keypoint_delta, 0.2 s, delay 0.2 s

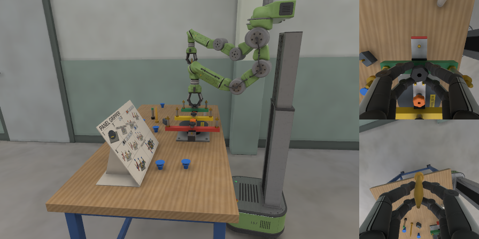R 104 203 2104, 0 100 0, 95 0 -32, 11, tips 19 -13 147, 18 13 147, -18 7 145, -18 -6 144. L 97 428 1517, 0 100 0, 99 0 -13, 22, tips 19 19 147, 18 -19 146, -18 -15 146, -18 17 147. Base. Camera 572, -1 33 94, 100 2 0

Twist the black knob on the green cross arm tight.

R500500499510499498490499505t500509496i501486494m500495498r500506498 L499501499468499487533499514t499476489i500533483m500529484r500472487 B500500500
